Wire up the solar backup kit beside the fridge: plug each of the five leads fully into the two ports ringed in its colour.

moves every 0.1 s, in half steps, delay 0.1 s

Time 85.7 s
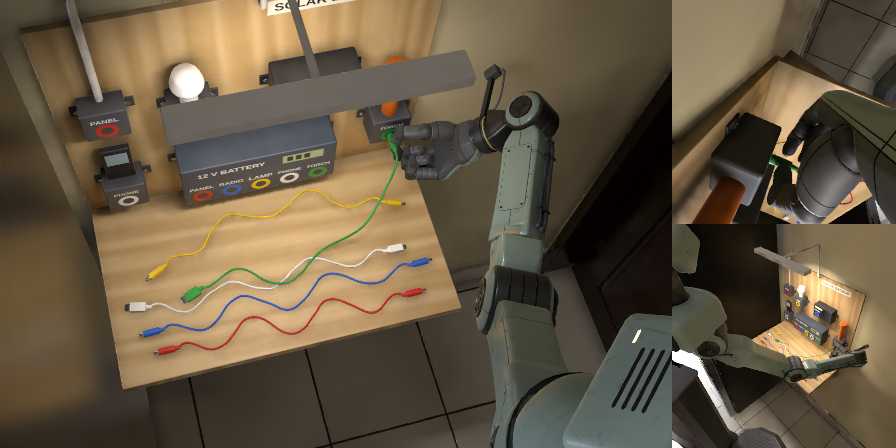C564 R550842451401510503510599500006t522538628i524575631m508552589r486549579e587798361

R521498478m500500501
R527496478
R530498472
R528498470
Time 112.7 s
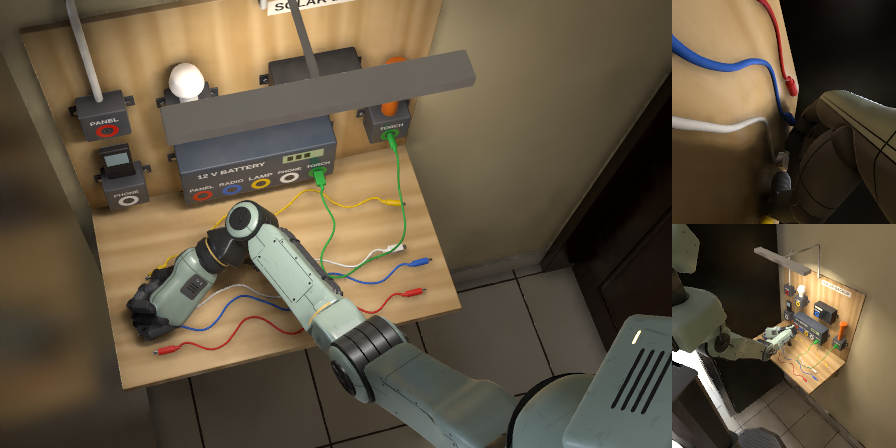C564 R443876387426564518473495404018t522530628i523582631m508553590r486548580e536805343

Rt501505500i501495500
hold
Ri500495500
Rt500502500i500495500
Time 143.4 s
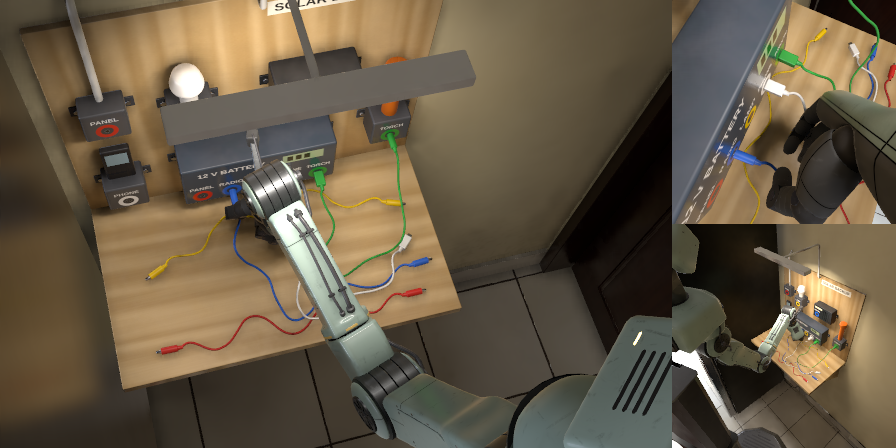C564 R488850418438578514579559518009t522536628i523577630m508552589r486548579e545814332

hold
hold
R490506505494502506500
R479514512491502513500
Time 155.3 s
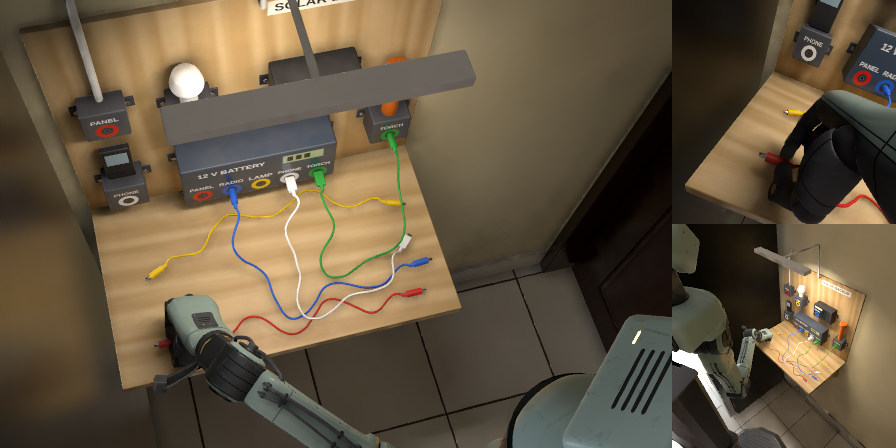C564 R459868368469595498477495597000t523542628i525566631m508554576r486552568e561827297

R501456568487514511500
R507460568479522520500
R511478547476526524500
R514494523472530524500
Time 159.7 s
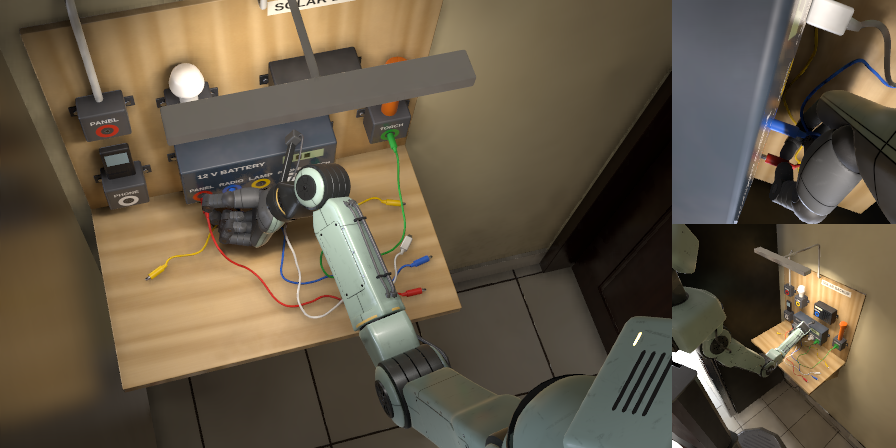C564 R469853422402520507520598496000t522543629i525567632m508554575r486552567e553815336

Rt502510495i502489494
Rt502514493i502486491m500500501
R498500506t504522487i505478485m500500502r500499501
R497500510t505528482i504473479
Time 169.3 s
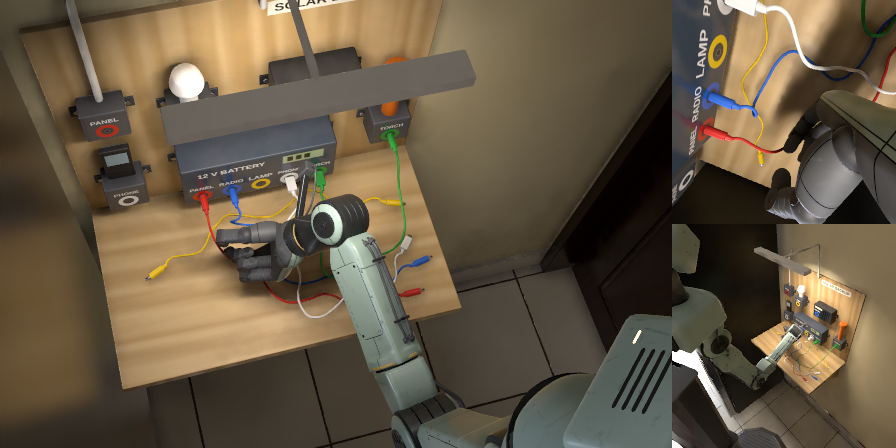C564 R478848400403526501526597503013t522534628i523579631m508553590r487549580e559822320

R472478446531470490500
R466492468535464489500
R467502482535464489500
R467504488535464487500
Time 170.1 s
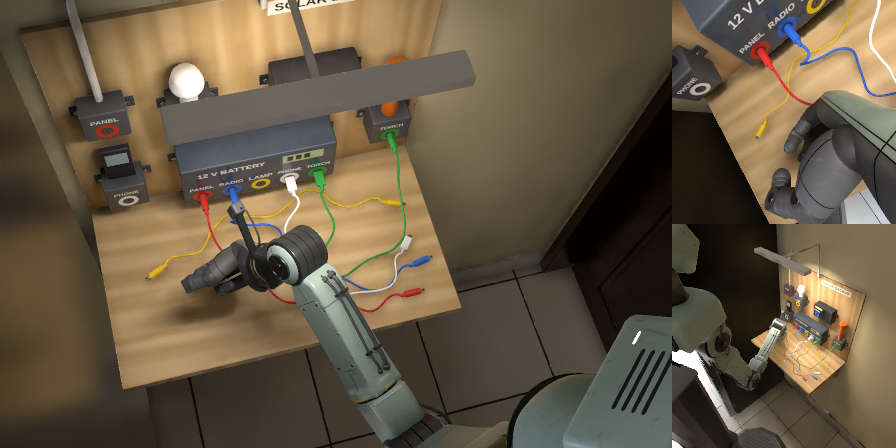C564 R465848387418551473523571567013t522534628i523579631m508553590r487549580e556824313

R468514500537468487500
R468516502539468487500
R466518504539466487500
R466520506537466487500
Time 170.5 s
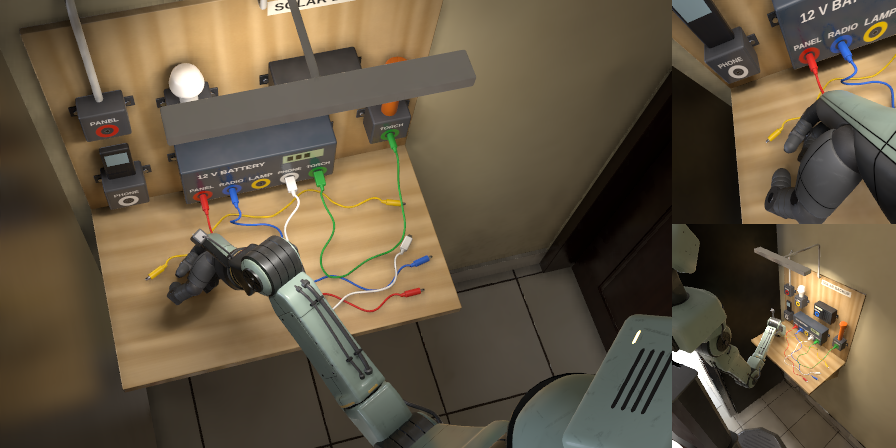C564 R459852387431566471510549587013t522534628i523579631m508553590r487549580e554823313

R471520508535468485500
R479518512535468483500
R485514515537466483500
R493510519537466483500
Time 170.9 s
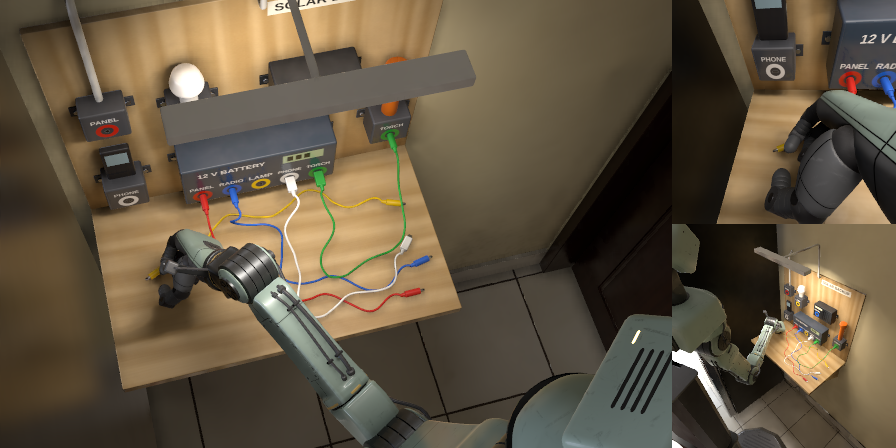C564 R453857390449583476487520597013t522534628i523579631m508553590r487549580e549822314

R502510522535468483500
R508518524533470482500
R512528525531474482500
R511538517521482488500
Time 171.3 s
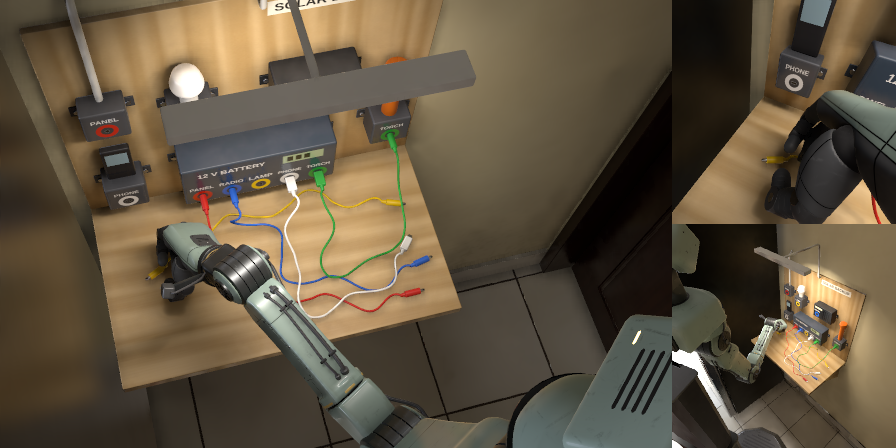C564 R455861395465593487467501594013t522534628i523579631m508553590r487549580e549822315

R509542509512490493500
R504528504506496498500
hold
R500500500500500500500
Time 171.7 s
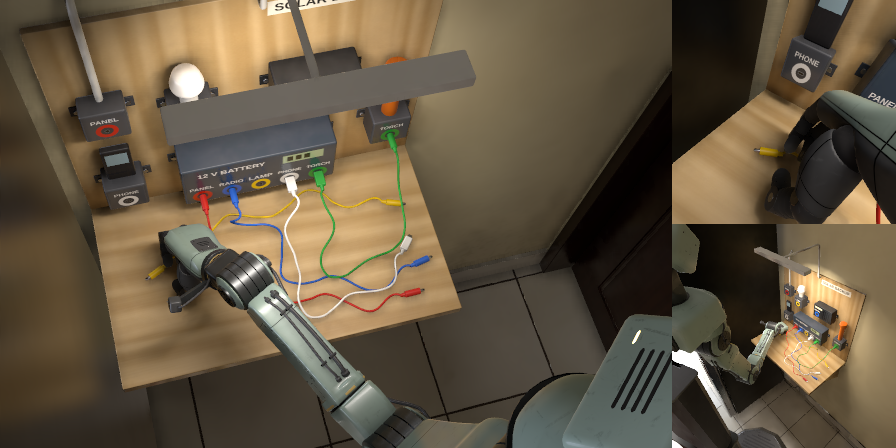C564 R456868397470595493460494592013t522534628i523579631m508553590r487549580e549822314

hold
hold
R492502505
R485508511500502500500
R479516518500504500500
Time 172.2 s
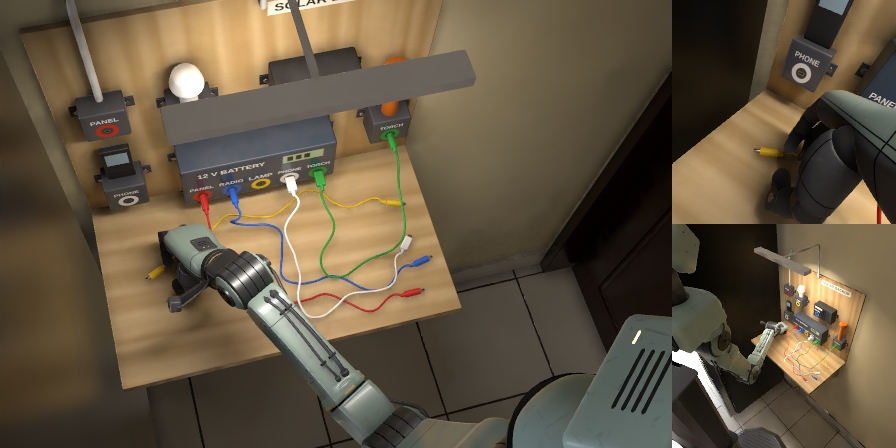C564 R456868398470595493460495592013t522534628i523579631m508553590r487549580e549822315

R477522520500504500500
R479522518500504500500
R481522515500504502500
R487520511
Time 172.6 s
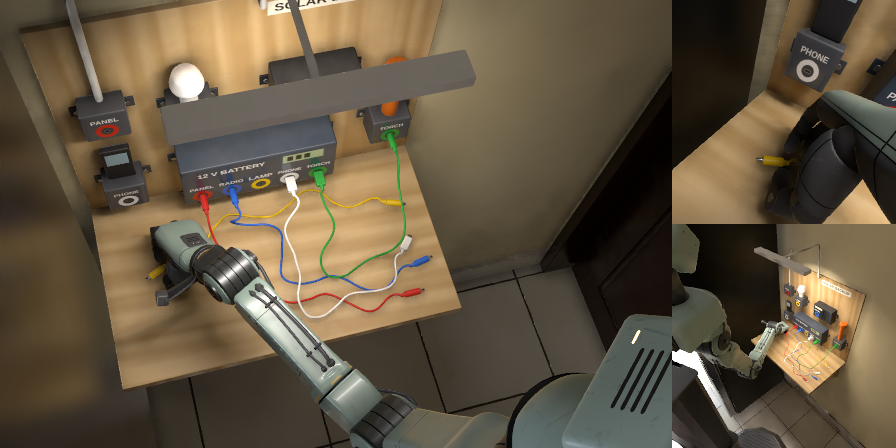C564 R450873402470595493463495593013t522534628i523579631m508553590r487549580e543819319

R494520506
R498516502
R500512500
hold
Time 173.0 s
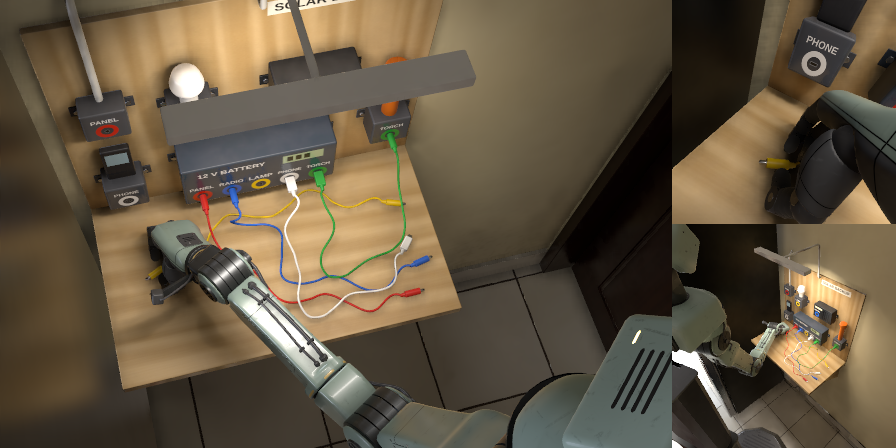C564 R449877404469595493464495593013t522534628i523579631m508553590r487549580e542818320

hold
Rt500501501i500498500
Rt500505501i501495500
Ri501495500
R500502500t500504500i501495500
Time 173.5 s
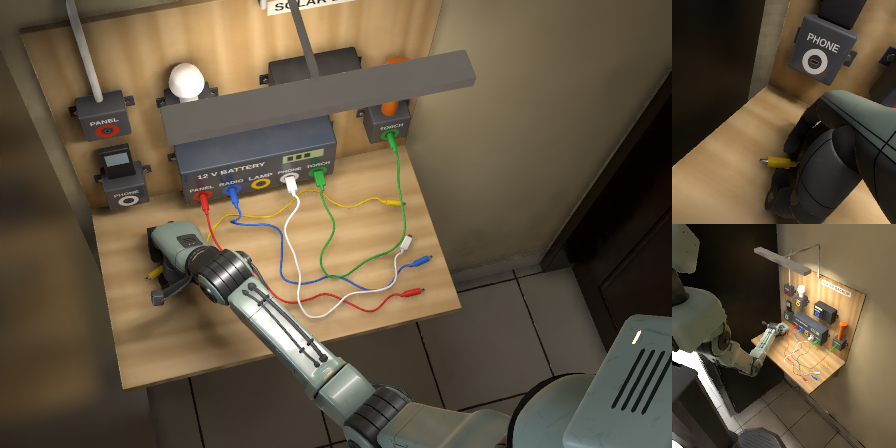C564 R449877404469595493464495593011t522535629i523577631m508553590r487549580e542818320

Ri501495500
Ri501495500
Rt500501500i500495500
Rt500502500i500495500
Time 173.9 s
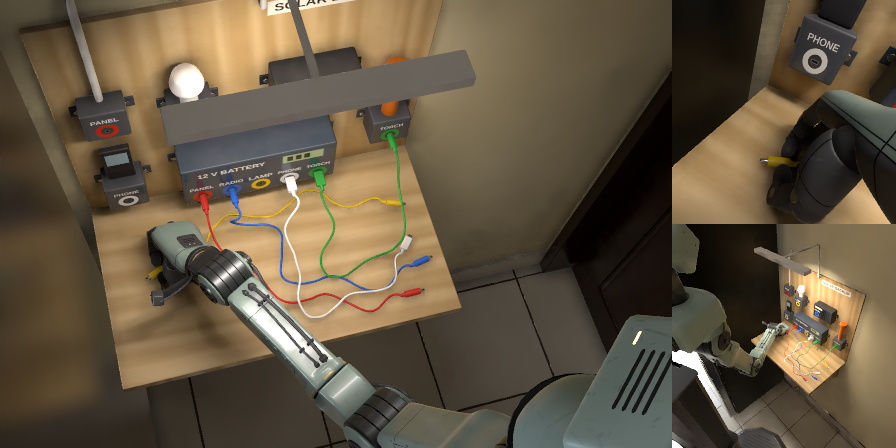C564 R449877403469595493464495593003t522539629i525570631m508553590r487549580e542818320

Rt500504500i500495500
Rt499500500i500499500
Rt500503498i501497498m500500499r500500499
Rt500507496i501493495m500499496r500500496
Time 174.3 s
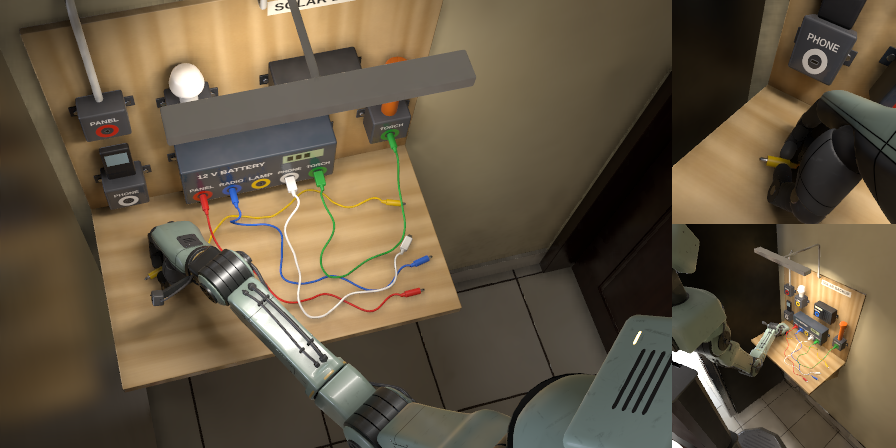C564 R449877404469595493464495593000t523540629i525567632m508553590r487549580e542818320

R500500500t501510495i502491494
R500494500t501508496i501493496m500500496r500500496
R500488498t500505498i501495498m500500496r500500497
R503480486t500504499i501496499m500500496r500500497
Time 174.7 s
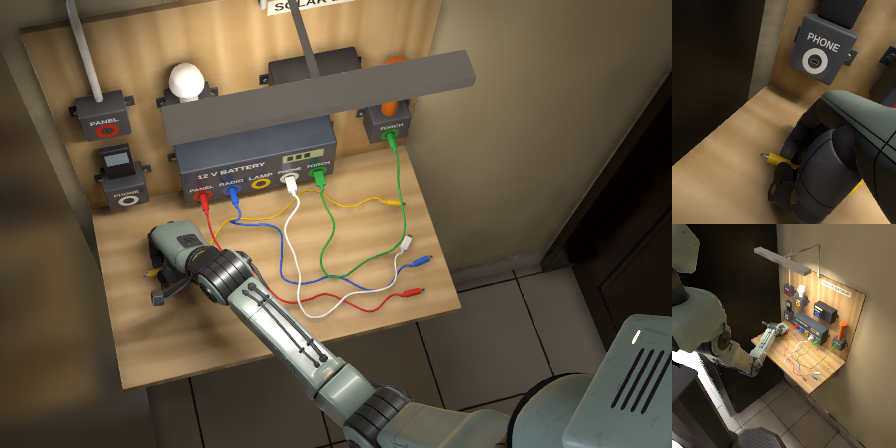C564 R449877404469595493464495593000t523542628i525566630m508552585r487549575e543819320

R508474473m500500496r500501497
R511466463m500500496r500501497
R511464459t500505497i500495497m500500496r500501497
R506478473t501507497i501494497m500500496r500501497
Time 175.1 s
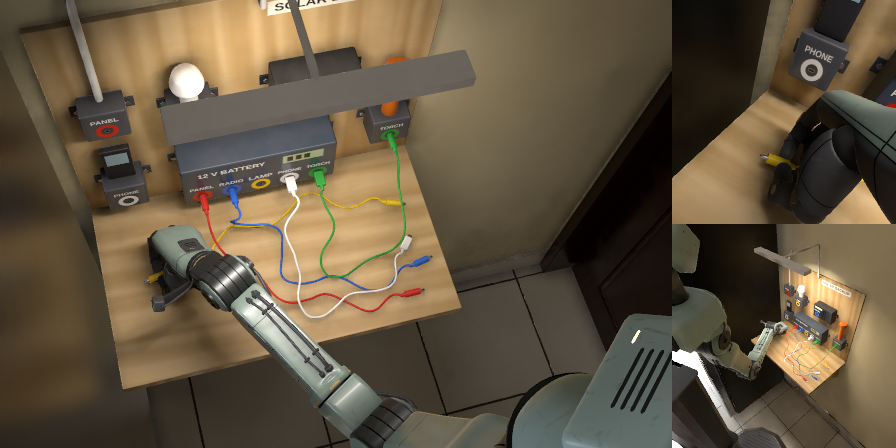C564 R451871398469595494464494593000t523541629i525566631m508552581r487549572e546821316

R501494492t501508497i501493496m500501497r500501497
Rt500506497i501494497
R498500502498500500500t500504498i500496498m500502499r500501498
Rm500501499
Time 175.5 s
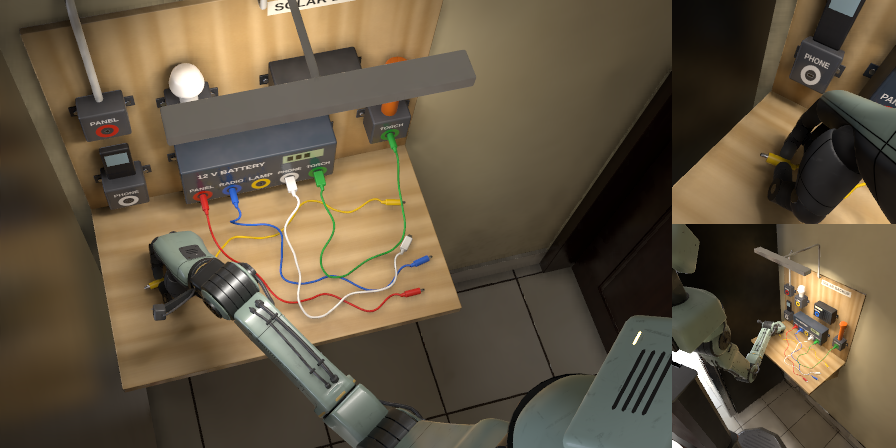C564 R451869395469595493464495593000t523542628i525566631m508553576r487551568e547822314

Ri501496498
hold
R498492500500502500500
R490466503498506502500
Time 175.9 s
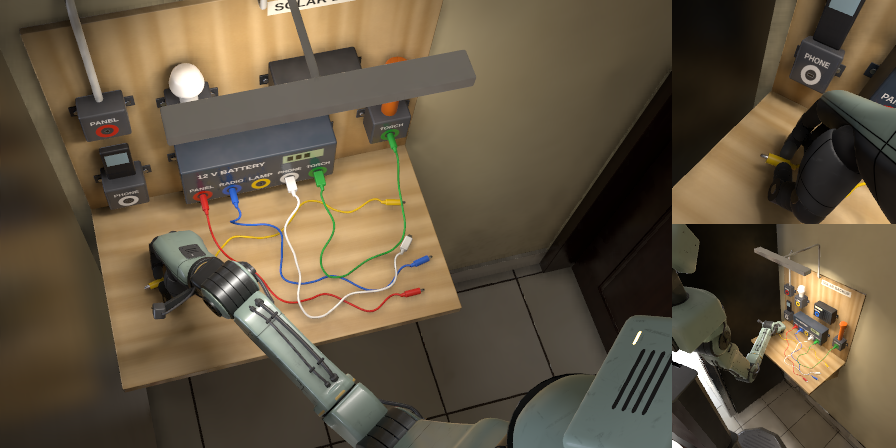C564 R451868395469595493464495593000t523541628i525566631m508554576r487551567e547822314

R482440501496510502500
R480426501494512504500t500505498
R482422499494514506500
R484420499494516506500t501506497i501494497
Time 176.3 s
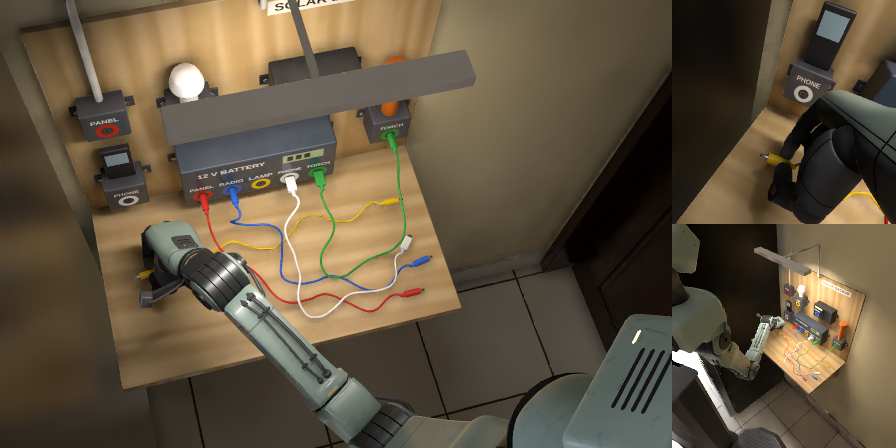C564 R448855395465593493472497596000t523541628i525566631m508554576r487551567e543820316

R484418499495516508500t501507497i501493496
R486420497493514509500t501508497
R488420497493514511500t501509496i502492495
R490420497495514512500t501510496i502491495
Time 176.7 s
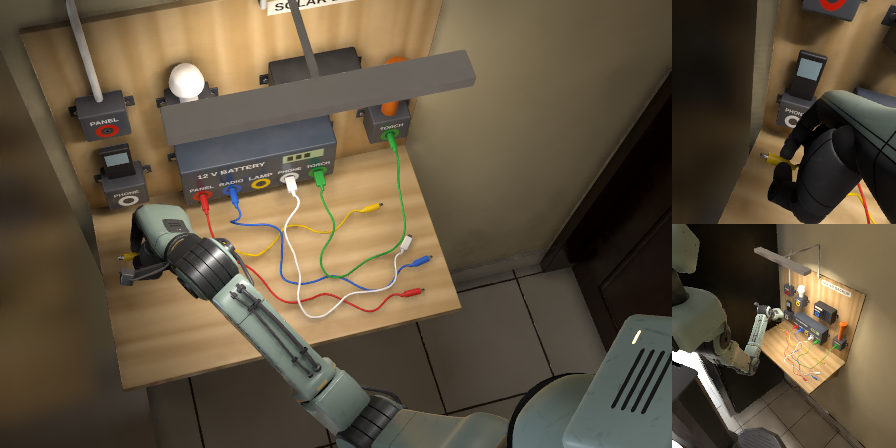C564 R444836395458591493484500599000t523542628i525566631m508554576r487551567e538817318

R492420495497514514500
R492418495501518516500t500509496
R494420496503520518500t500510496i501490495
R494420496499522520500t500510495
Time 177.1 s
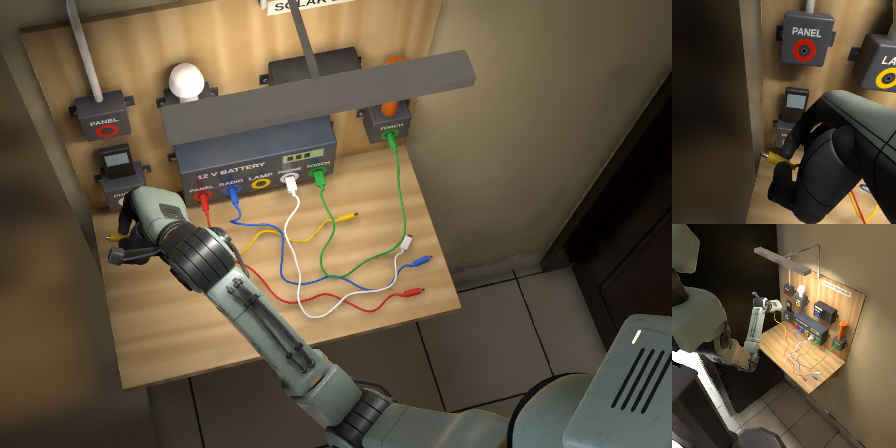C564 R442820394448586498495500600000t523542629i525566631m508554576r487551567e536816319

R494420496493524521500t500509496i501491495
R496422496495528520500t501510495i502490494
R496422496498528522500i502489494
R496420494498520522500
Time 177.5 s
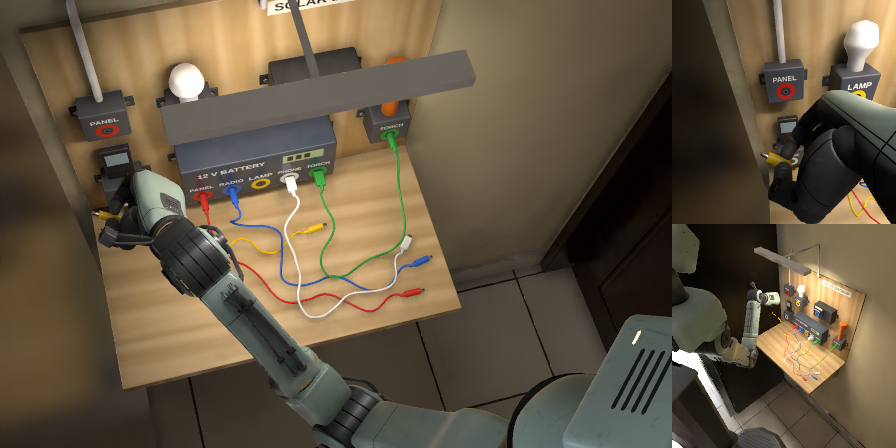C564 R440800393434575509517503598000t523542629i525566631m508554576r487551567e529813320

R500420494499516520500
R502420494501518520500t501509496i502491495
R501424492503522520500t500508496
R501430490503522520500t500507497i501493496
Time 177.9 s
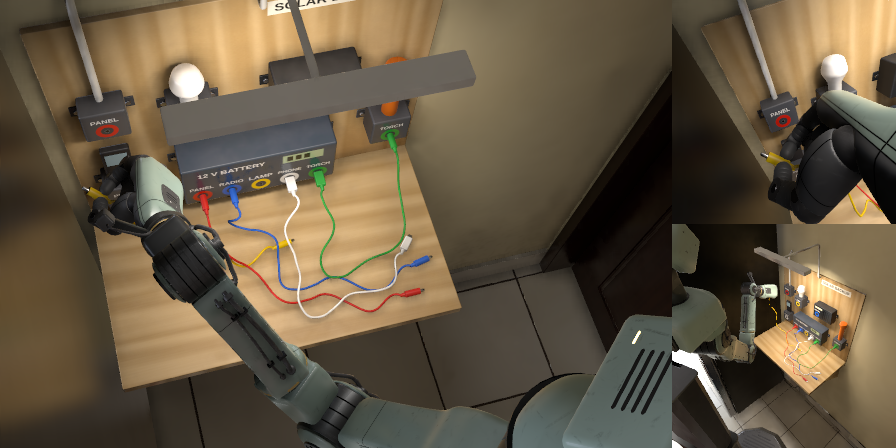C564 R440781393425563520531507595000t523542629i525566631m508554576r487551567e523810320

R503446490503520518500t500506498i501494497
R502470496503512510500t500505498i501495497
hold
R500500502
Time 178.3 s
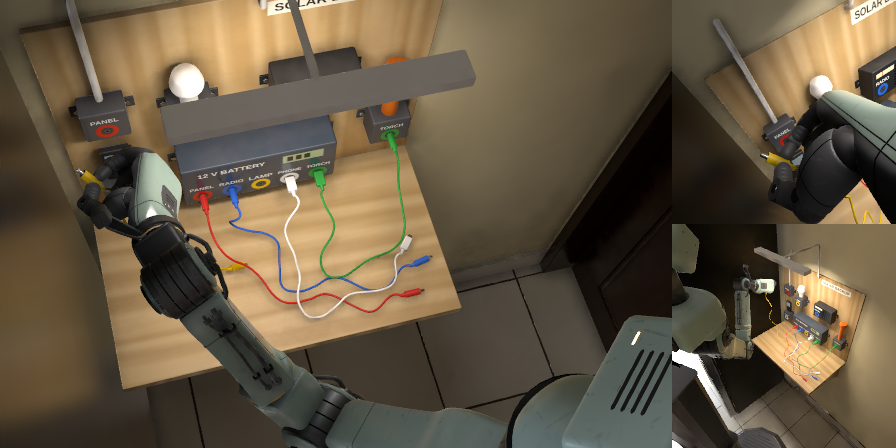C564 R440771391422555531541508591000t523542629i525566631m508554576r487551567e520808319

hold
hold
hold
hold
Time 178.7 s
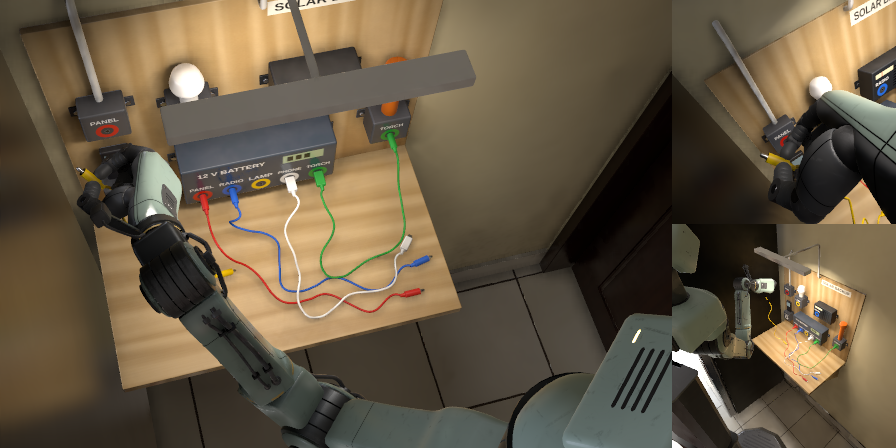C564 R440771392422555530541508591000t523542629i525566631m508554576r487551567e520808319

hold
hold
R502478494503512508500
R501454486505522514500
R497442482507524516500i501494497
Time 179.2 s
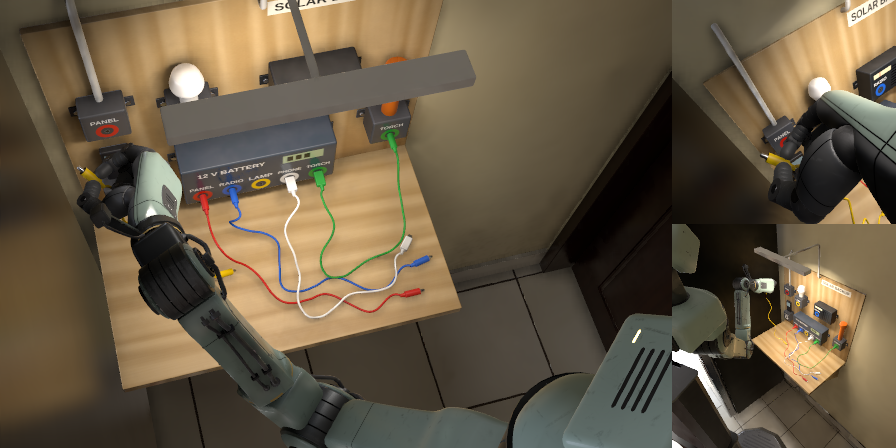C564 R440769392422553534544509589000t523542629i525566631m508554576r487551567e519808318

R497442482507526518500t500506497i501493496
R499442484507526518500t501508496i502492495
R499442486507524518500t501509496i502491495
R501452488505520516500t501510495i502490494
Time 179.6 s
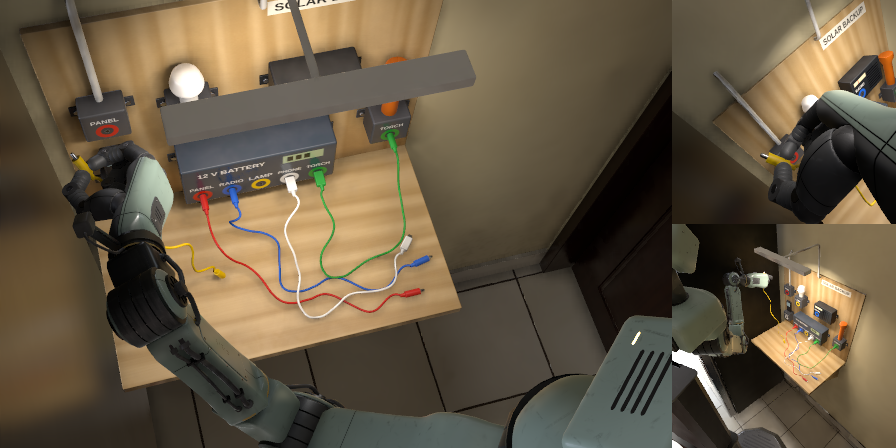C564 R440754388425539553561511578000t523542629i525566631m508554576r487551567e510802314

R501464488505516512500t500508496i501491495
R500478494503510508500t500505498i501494497
Ri501495497
hold
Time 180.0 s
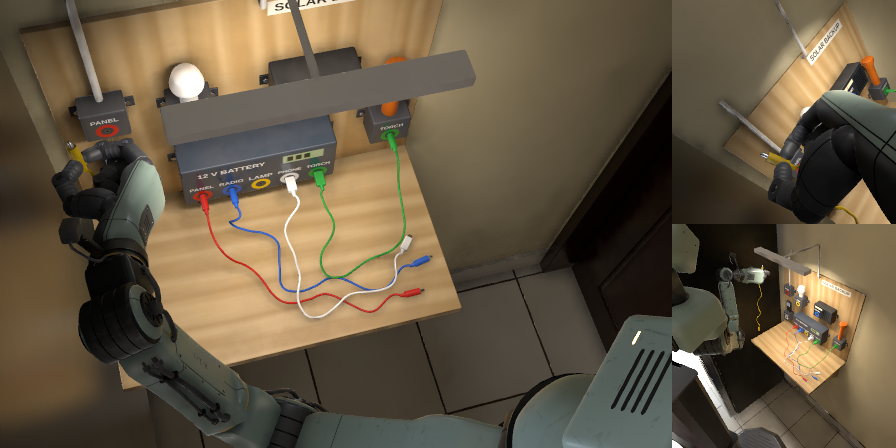C564 R440747386428532562568514572000t523542629i525566631m508554576r487551567e506800312

hold
hold
hold
hold
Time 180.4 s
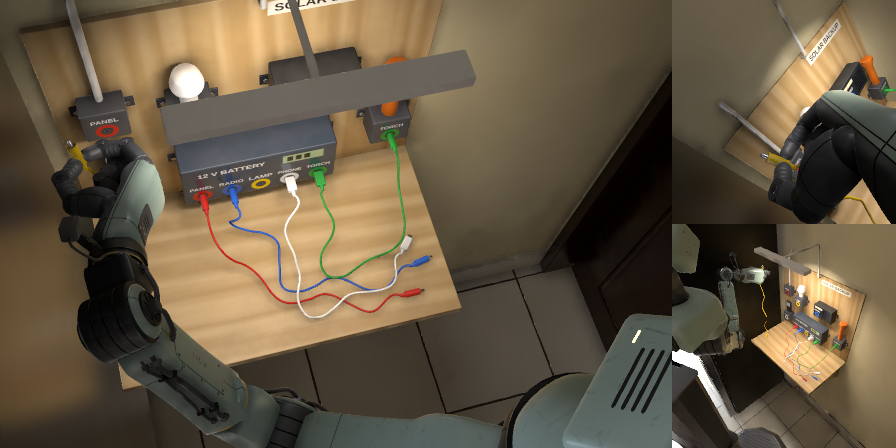C564 R440747387428531562568515572000t523542629i525566631m508554576r487551567e506800312

hold
hold
hold
hold
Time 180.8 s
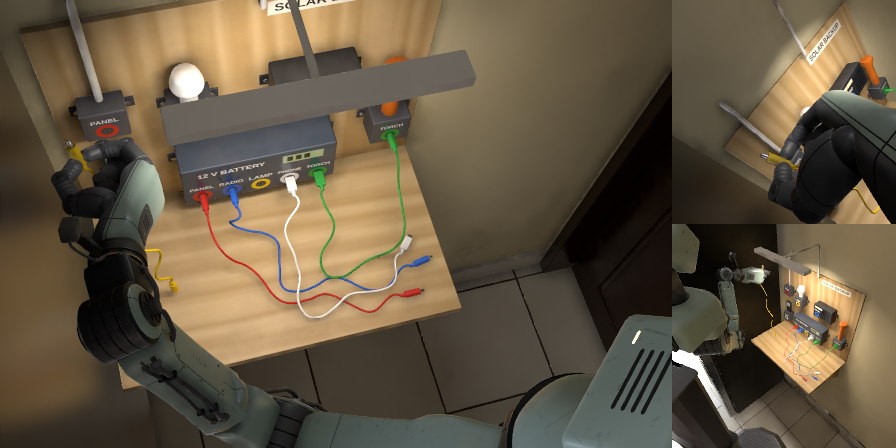C564 R440747387428531562568515572000t523542629i525566631m508554576r487551567e506800312

hold
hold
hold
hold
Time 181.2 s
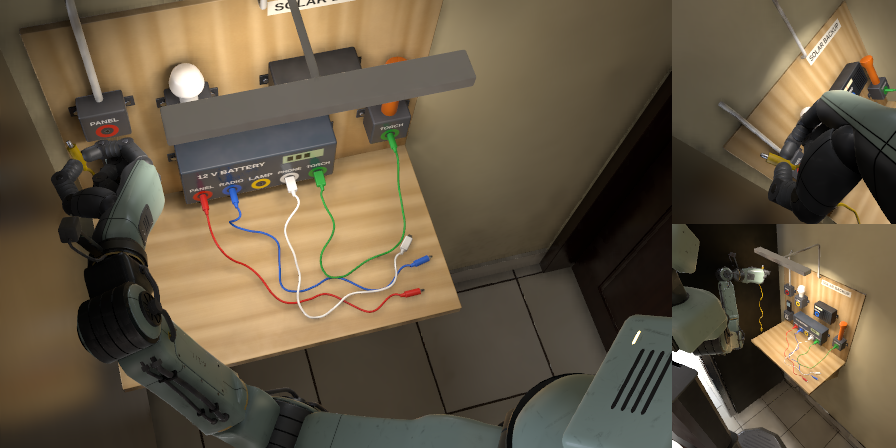C564 R440747387428531562568515572000t523542629i525566631m508554576r487551567e507800312

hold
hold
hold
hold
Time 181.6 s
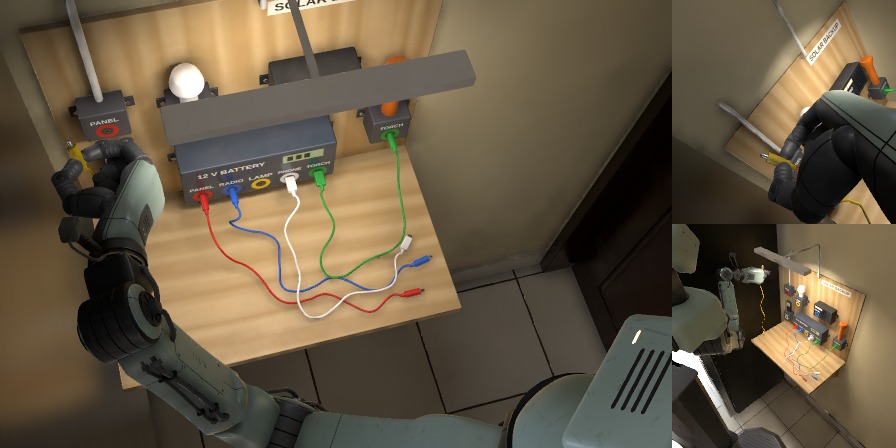C564 R440747387428531562568515572000t523542629i525566631m508554576r487551567e507800312

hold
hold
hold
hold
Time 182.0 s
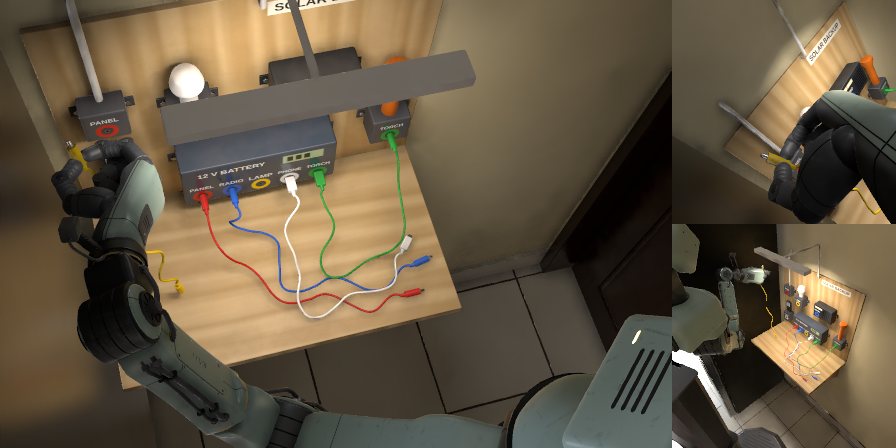C564 R440747387428531562568515572000t523542629i525566631m508554576r487551567e507800312

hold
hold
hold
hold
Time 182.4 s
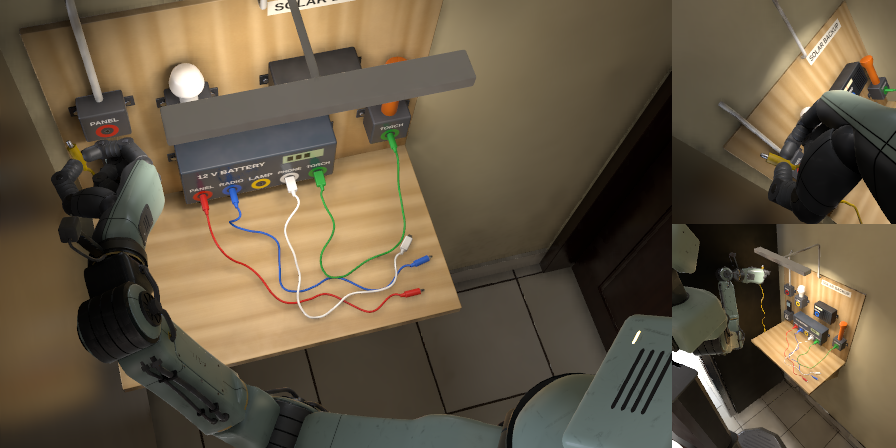C564 R440747387428531562568515572000t523542629i525566631m508554576r487551567e507800312

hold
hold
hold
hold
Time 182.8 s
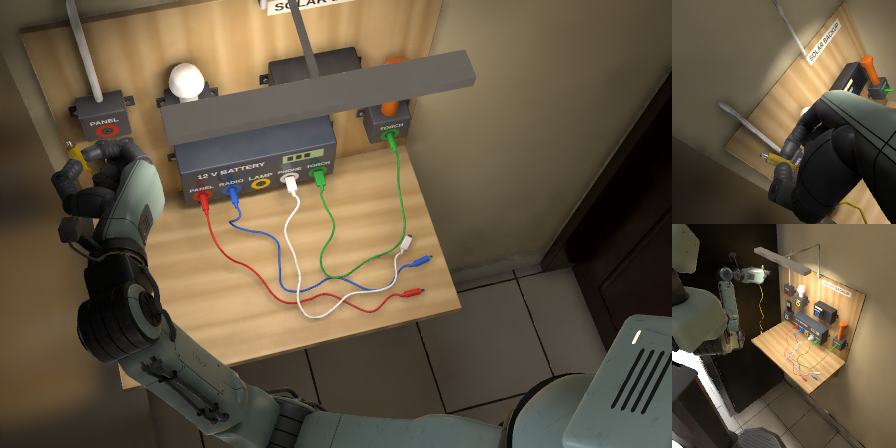C564 R440747387428531562568515572000t523542629i525566631m508554576r487551567e507800312

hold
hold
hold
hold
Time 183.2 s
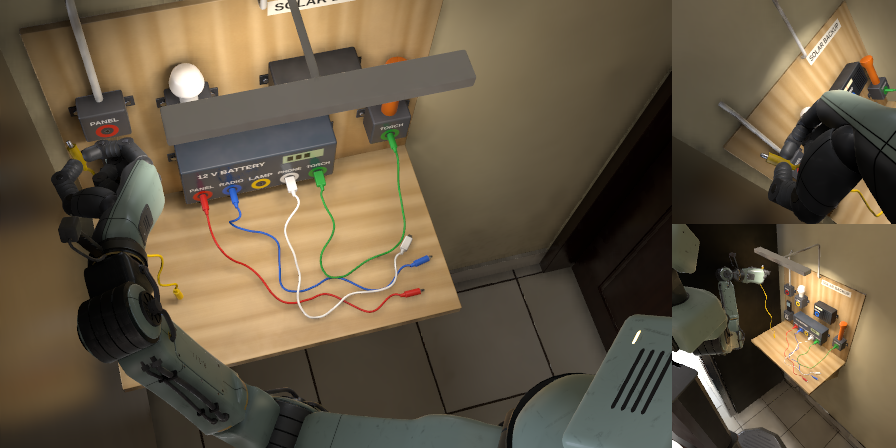C564 R440747387428531562568515572000t523542629i525566631m508554576r487551567e507800312

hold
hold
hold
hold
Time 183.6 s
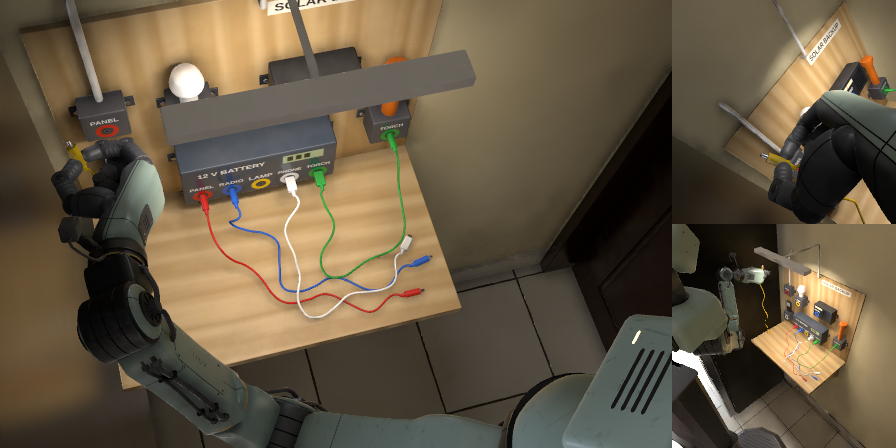C564 R440747387428531562568515572000t523542629i525566631m508554576r487551567e507800312

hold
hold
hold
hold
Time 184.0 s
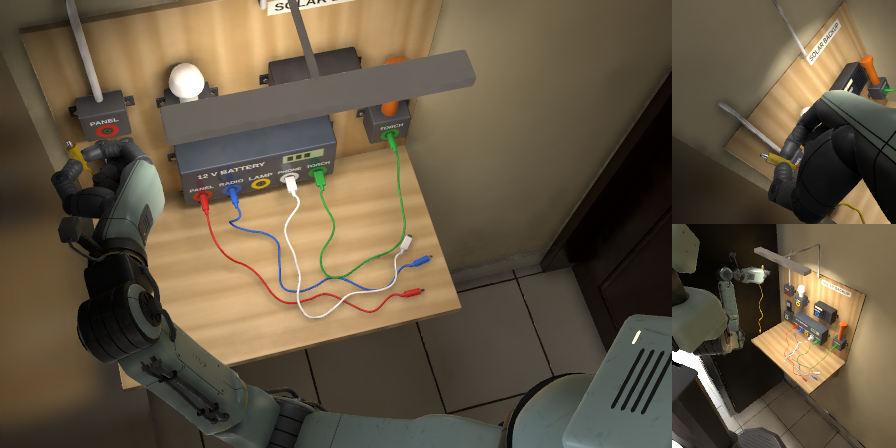C564 R440747387428531562568515572000t523542629i525566631m508554576r487551567e507800312

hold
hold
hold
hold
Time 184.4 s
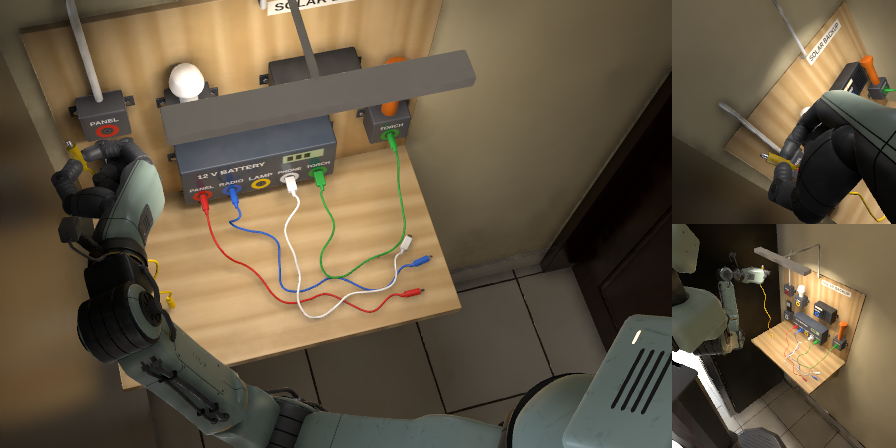C564 R440747387428531562568515572000t523542629i525566631m508554576r487551567e507800312

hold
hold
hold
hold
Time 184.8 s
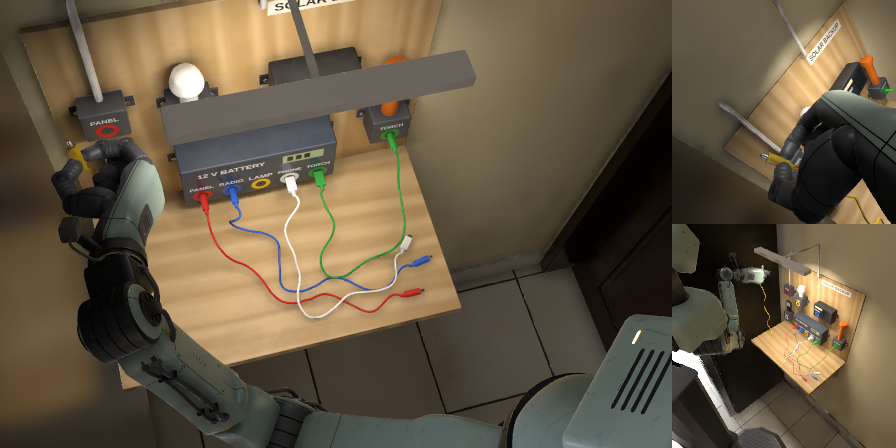C564 R440747387428531562568515572000t523542629i525566631m508554576r487551567e507800312

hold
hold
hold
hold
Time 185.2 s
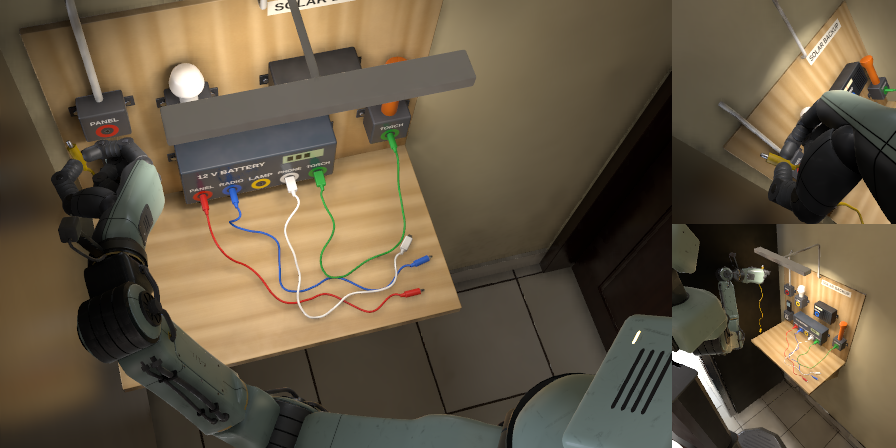C564 R440747387428531562568515572000t523542629i525566631m508554576r487551567e507800312

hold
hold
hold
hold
